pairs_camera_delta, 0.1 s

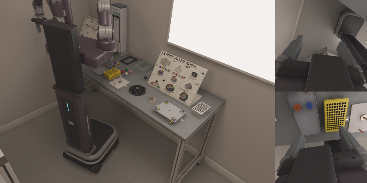R -263 -293 1818, -4 80 60, 75 42 -51, 94. L -809 -514 1826, -4 80 59, 89 29 -34, 94. Base. Camera 1014, 4 -80 -59

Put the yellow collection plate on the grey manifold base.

R: position x=+13 y=+46 z=+9 rotation rx=+0.3 ry=+2.8 rz=+2.1 | L: position x=+0 y=+0 z=+0 | base forward=+0 left=+0 turn_left=+0.0
